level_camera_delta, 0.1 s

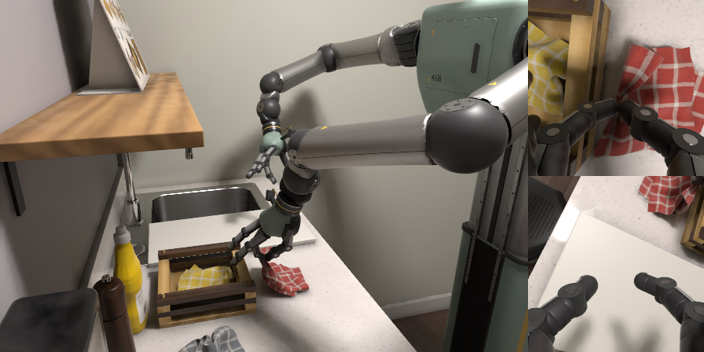R 42 392 1077, 13 80 -58, -73 -32 -60, 32, tips 0 -26 145, 23 102 129, 0 24 146, -23 100 132. L -4 476 784, -33 92 20, 92 27 30, 0, tips 0 11 143, 23 -78 145, 0 -5 145, -23 -78 145. Base. Camera 1465, 0 33 94, 100 1 0

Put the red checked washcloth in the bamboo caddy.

R500500500500500500499t500500500i500500500m500500500r500504496 L486497498500500502500t500477487i500500500m500535474r500500500 B500500500
